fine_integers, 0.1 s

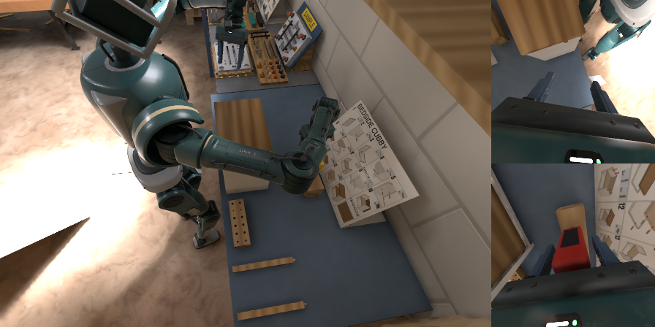R 514 -298 986, -2 -4 -100, 95 -31 -1, 70. L 378 98 1174, -28 -21 -94, -59 81 -1, 70. Base. Camera 18 -620 1712, 28 45 -85, 86 -51 1
51430,-29835,98647,25301,18307,-579,6982,37817,9827,117417,8690,-26631,1693,7034,0,0,0

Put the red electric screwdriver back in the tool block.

51514,-29772,101602,25308,18305,-588,6982,37812,9834,117427,8687,-26639,1705,7034,7,15,4
